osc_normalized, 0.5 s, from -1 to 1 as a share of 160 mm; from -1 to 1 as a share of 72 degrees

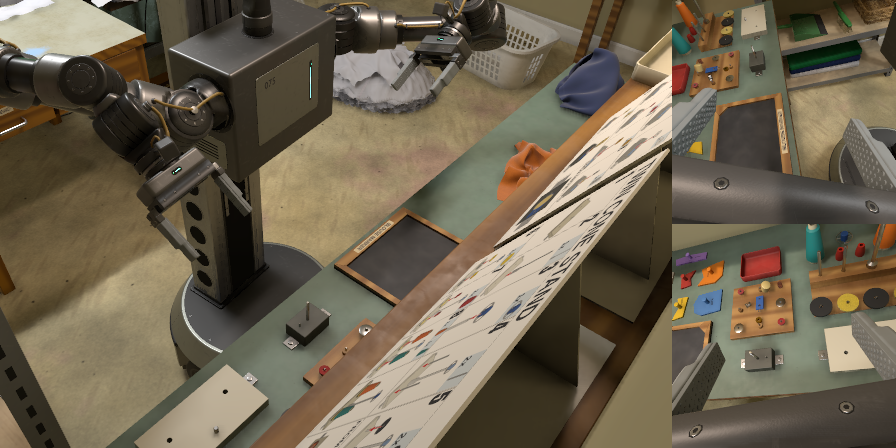R 370 -466 301, 79 4 -61, 2 -100 -5, 110. L 397 89 308, -9 -87 -48, -89 29 -36, 110. Base. Camera 913 -952 980, -41 61 -68, 81 58 4

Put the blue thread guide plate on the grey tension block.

[0.212, -0.107, -0.239, 0.268, -0.006, -0.036, -1.00, 0.000, 0.000, 0.000, 0.000, 0.000, 0.000, -1.00, 0.000, 0.000, 0.000]
